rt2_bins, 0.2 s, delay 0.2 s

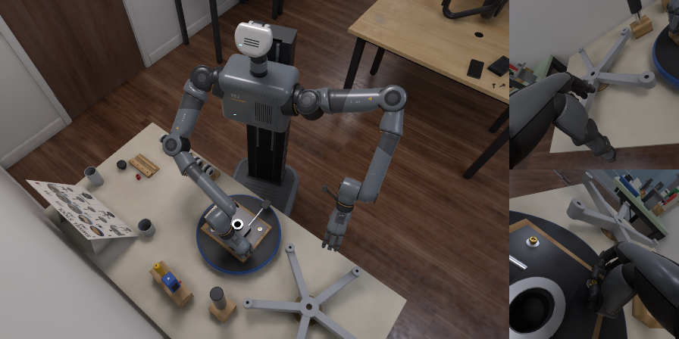R 558 103 76, 0 0 -100, 31 95 0, 1, tips 18 33 108, 25 56 109, 6 44 73, -13 40 65. L 420 427 201, -1 0 -100, -100 0 1, 96, tips 17 13 122, 29 -106 123, 6 -107 125, -18 -107 121. Base. Camera 1021 329 1516, -50 -18 -84, -33 94 -1

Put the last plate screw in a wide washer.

0 128 128 128 128 128 128 250 128 126 128 128 129 129 128 128 128 128 128 128 128 128 128 128 128 128 0 128 128 128 128 128 128 128 128 128 128 128 128 128 128 128
